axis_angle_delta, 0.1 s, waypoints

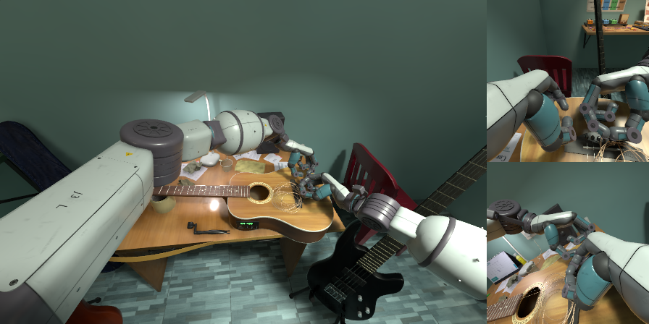R 661 -269 117, 32 83 -45, 93 -37 -3, 0, tips 24 49 133, 28 66 135, 9 54 85. L 730 -318 110, -49 -13 -86, -26 97 0, 5, tips 24 -40 133, 27 -76 135, 8 -54 93. Base. Head -6 40. Camera 225 -8 636, 76 -8 -64, -10 -99 0

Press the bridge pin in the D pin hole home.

right position: 0.0 0.0 -0.6; thumb: 0.0 0.2 -0.1; index: 0.1 -0.2 -0.1; middle: 0.0 0.0 0.0
left position: 0.0 0.0 0.1; rotation: -0.66 -0.75 0.06 0.4; gripper: 0.4; thumb: 0.0 -0.1 -0.1; index: 0.0 0.0 0.0; middle: 0.0 0.0 0.0
base: 0.0 0.0 0.0
head: -0.7 0.0
